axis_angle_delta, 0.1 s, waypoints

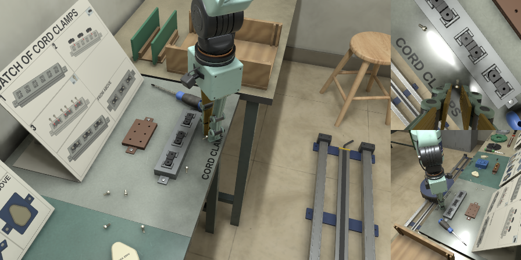R 555 -642 23, 0 0 -100, 70 -71 0, 18. Camera 394 28 726, 21 -67 -71, -96 -29 0

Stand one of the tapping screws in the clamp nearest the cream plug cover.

position: 0.0 0.0 -0.3; rotation: -0.49 -0.87 -0.02 0.1
